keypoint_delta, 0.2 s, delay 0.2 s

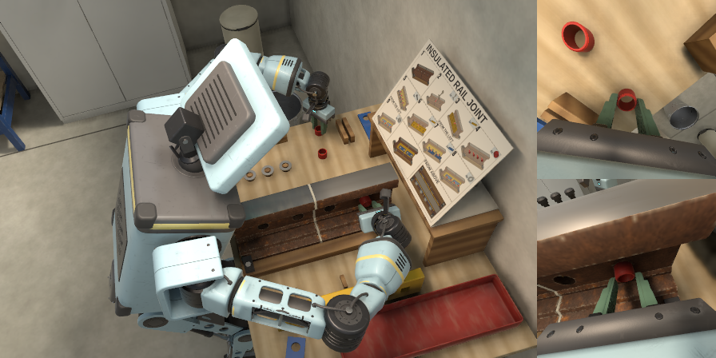R 159 1215 789, -19 58 79, 97 0 23, 32. L 36 1288 1194, -1 100 0, -70 -1 71, 32. Base. Camera 1316, -9 79 60, 99 12 0

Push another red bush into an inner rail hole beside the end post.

R497501510514500502486500496 L497470491515503472495497493
